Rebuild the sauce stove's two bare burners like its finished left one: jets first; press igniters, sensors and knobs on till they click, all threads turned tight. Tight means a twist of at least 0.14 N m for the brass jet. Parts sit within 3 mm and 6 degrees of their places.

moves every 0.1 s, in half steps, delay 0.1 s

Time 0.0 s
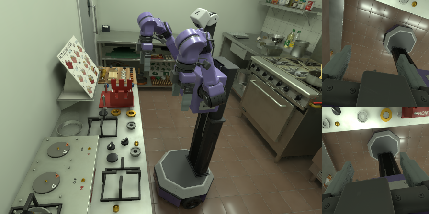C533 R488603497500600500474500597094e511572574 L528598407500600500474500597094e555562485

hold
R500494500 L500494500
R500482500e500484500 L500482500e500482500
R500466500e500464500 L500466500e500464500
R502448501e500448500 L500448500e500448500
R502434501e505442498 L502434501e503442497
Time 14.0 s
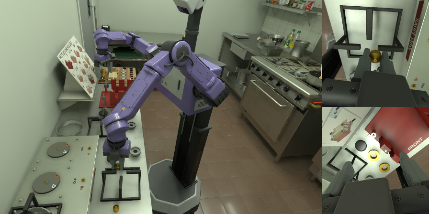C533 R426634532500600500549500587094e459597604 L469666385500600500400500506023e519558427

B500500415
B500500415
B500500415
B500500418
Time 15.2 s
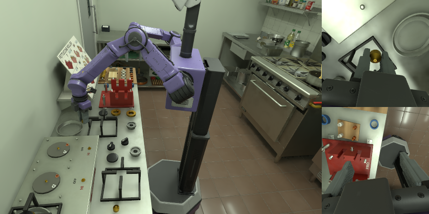C533 R463634599500600500590500545094e533597640 L415666454500600500421500561023e481558461

R499498497
R500498496 L501498496
hold
R499500497
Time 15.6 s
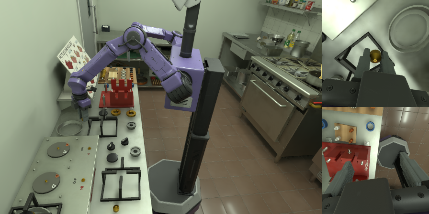C533 R465634601500600500591500543094e537597641 L414666456500600500422500562023e479558464

L500500500
hold
hold
hold
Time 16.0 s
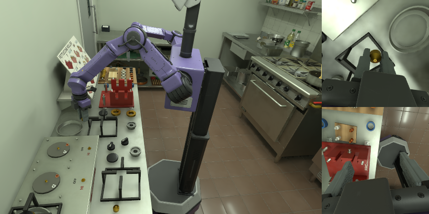C533 R465634601500600500590500543094e537597641 L414666456500600500422500562023e479558464

hold
L497500490500494500500
L494500483500486500500
L490500470500474500500
L487500461500466500500
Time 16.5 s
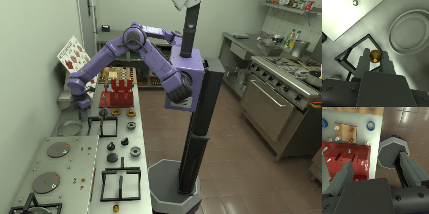C533 R465634601500600500590500543094e537597640 L414666454500600500419500559023e479558463

L484500451500458500500
L482498446500456500500
L480498445500454500500
L480500445500454500500
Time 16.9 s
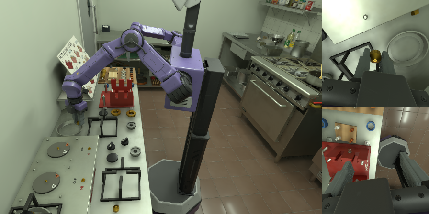C533 R465634601500600500590500543094e537597641 L411666446500600500407500536023e476560460

L480500445499454502500
L482500446499454502500
L481500448500454500500
L483498449500454500500
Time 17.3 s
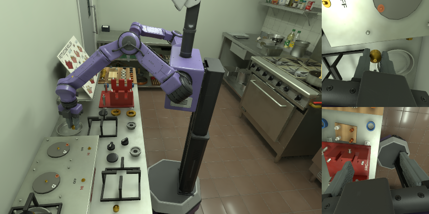C533 R465634601500600500590500543094e537597641 L408666438500600500401500513023e474562458

L482500451500454500500
L484500453499454502500
L485502454498454499500
L486502458500454500500
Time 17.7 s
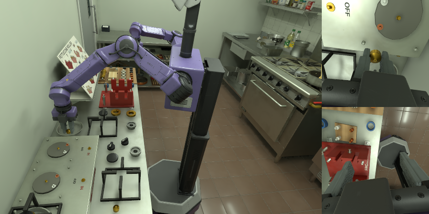C533 R465634601500600500590500543094e537597641 L404666429500600500402500483023e471566454

L485502460500454500500
L486502463500454500500
L486502463500454500500
L487504465500456500500
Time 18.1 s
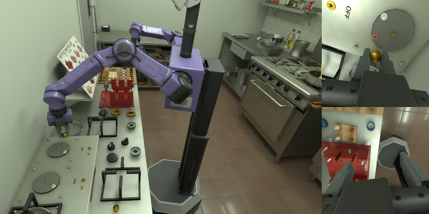C533 R465634601500600500590500543094e537597641 L402666423500600500408500460023e469568452

L486506458499460502500
L485510454500466500500
L484516453500474500500
L486522458500482500500
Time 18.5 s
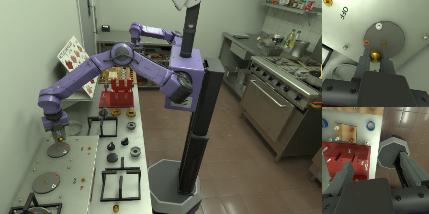C533 R465634601500600500590500543094e537597641 L400667416500600500420500441023e467572449

L491518473
hold
L499502497499498502500
hold
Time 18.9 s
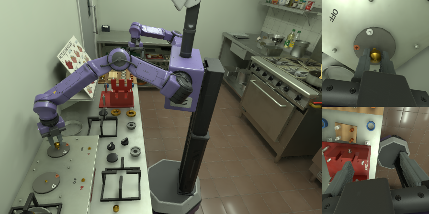C533 R465634601500600500590500543094e537597641 L398670412500600500423500436023e465576445

hold
hold
L502508501499500497500
L502516501
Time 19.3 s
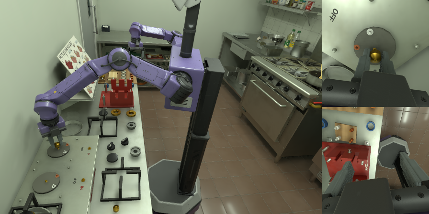C533 R465634601500600500590500543094e537597641 L398670412499600500424500435023e465576445

L504522501
L502524501
hold
L501510498
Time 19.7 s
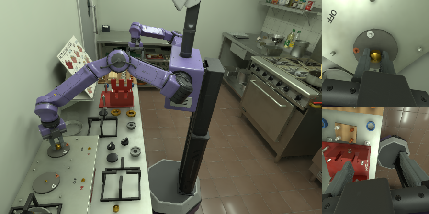C533 R465634601500600500590500543094e537597641 L399674412501600499424500435023e464578445

L500504500
hold
hold
L500504500500544500500e499500497
L500504500500590500500
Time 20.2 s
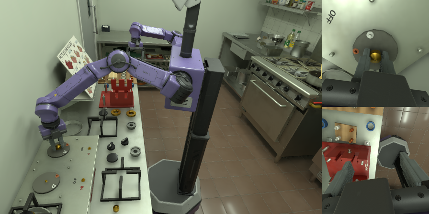C533 R465634601500600500590500543094e537597641 L399674412500600499424500436023e464578445

L500504500500628500500
L500504500503640499500
L500504500503642499500
L500504500503642499500
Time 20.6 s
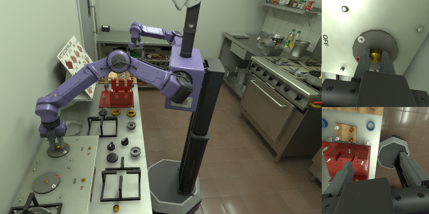C533 R465634601500600500590500543094e537597641 L399674412500600499400500498023e465576441

L500504500501642498500
L500504500501642498500e506496472
L500504500501644498500
L498504499501644498500
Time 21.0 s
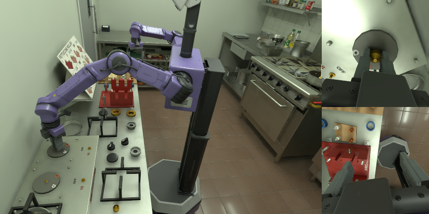C533 R465634601500600500590500543094e537597641 L399674412500600500430500571023e466575436

L498504499501644498500
L498504499501642498500
L498504499500642500500
L498504499502642501500
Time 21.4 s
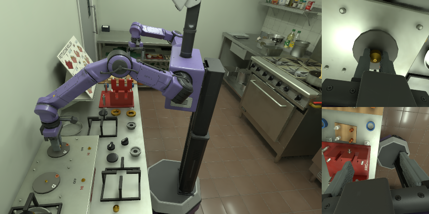C533 R465634601500600500590500543094e537597641 L399674412500600500493501600023e467575432

L497504501502642501500
L499502502501644498500
L499502502501644498500
L499502502501644498500
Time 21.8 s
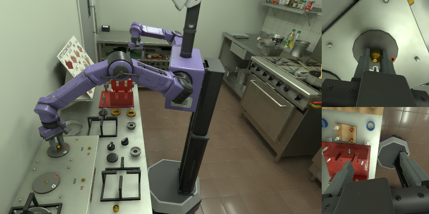C533 R465634601500600500590500543094e537597641 L399674412500600499568500574023e469575425

L499502502503642499500
L499502502503642499500
L499502502503642499500
L499502502503636499500
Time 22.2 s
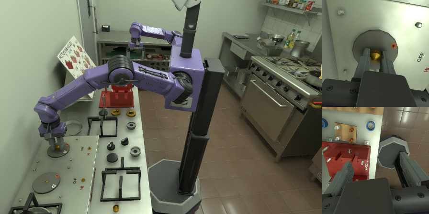C533 R465634601500600500590500543094e537597640 L399674412500600499600500502023e470576418

L499502502503598499500
hold
L499502502500520500500
hold
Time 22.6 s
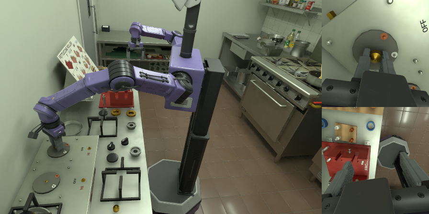C533 R465634601500600500590500543094e537597641 L399674412500600500582500443023e472579413

hold
hold
L499502502500500500510
hold
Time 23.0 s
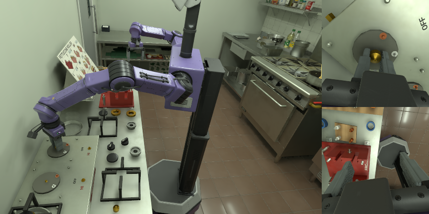C533 R465634601500600500590500543094e537597641 L399674412500600500581500442023e472579413

hold
hold
L501498498500492500500
L501498498500478500500
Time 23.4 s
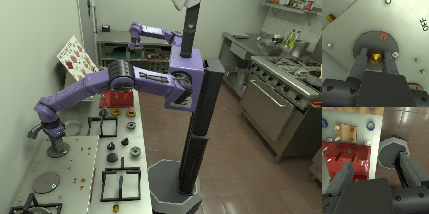C533 R465634601500600500590500543094e537597641 L398674412500600500581500442033e472579413

L501498498500448500500
L500500500500410500500
L500500500500380500500
L500500500500364500500
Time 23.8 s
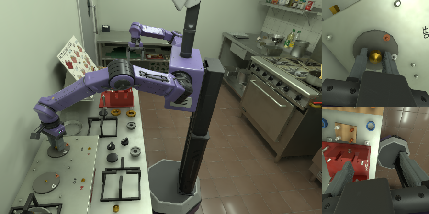C533 R465634601500600500590500543094e537597641 L399674412500600500593500464033e471578415

L500498500500358500500
L501500498498356499500
L500500500498356499500
L500500500498356499500
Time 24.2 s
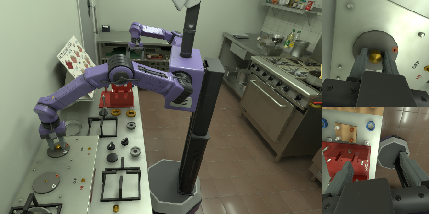C533 R465634601500600500590500543094e537597640 L399674412500600500591500541033e470576421

L500500500500358500500
L500500500500358500500
L500500500500358500500
L500500500500358500500
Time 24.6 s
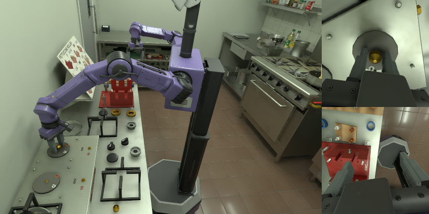C533 R465634601500600500590500543094e537597640 L399674412501600500532500595033e468575428

L500500500498358499500
L500500500497356501500
L500498500497356501500
L500500500499356502500
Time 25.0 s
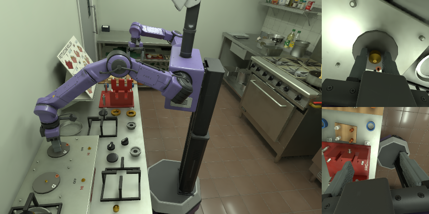C533 R465634601500600500590500543094e537597640 L399674412501600500452501588033e466575434

L500500500500358500500
L500500500500358500500e491512535
L500500500500358500500
L500500500500358500500
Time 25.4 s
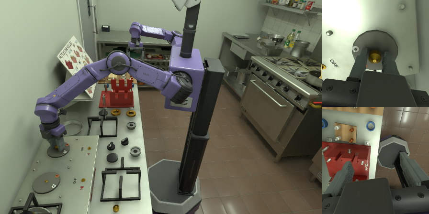C533 R465634601500600500590500543094e537597641 L399674412501600500403501525033e465577440

L500500500499372502500
L500498500499398502500
L502500501500430500500
L503500499500458500500
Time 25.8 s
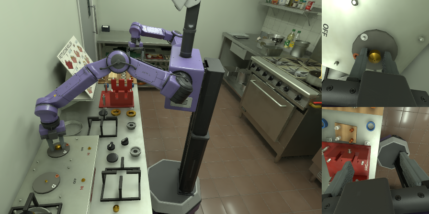C533 R465634601500600500590500543094e537597641 L398674412500600500412500452033e464578445

L500500500500476500500
L500500500
hold
hold
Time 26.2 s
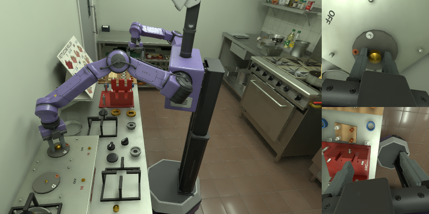C533 R465634601500600500590500543094e537597641 L399674412500600500424500436033e464578445

L500500500500500500467
hold
hold
hold
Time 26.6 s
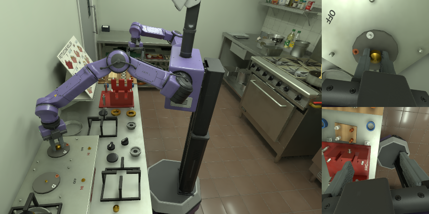C533 R465634601500600500590500543094e537597641 L399674412500600500424500435023e464578445

L500500500500524500500
L500500500500568500500
L500500500500608500500e504492484
L500500500501632498500
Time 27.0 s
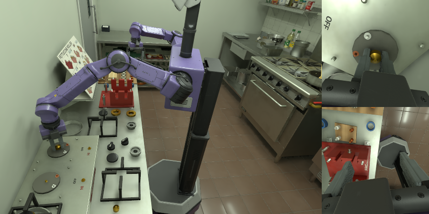C533 R465634601500600500590500543094e537597641 L399674412500600500412500452023e464578445

L500500500501638498500
L500500500501642498500
L500500500501642498500
L500500500501642498500
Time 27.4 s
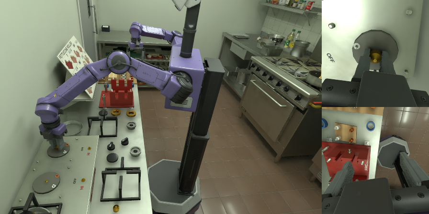C533 R465634601500600500590500543094e537597641 L399674412500600499408500538023e465576439

L500500500501640498500
L500500500501640498500e508496469
L500500500501642498500
L498500499500642500500
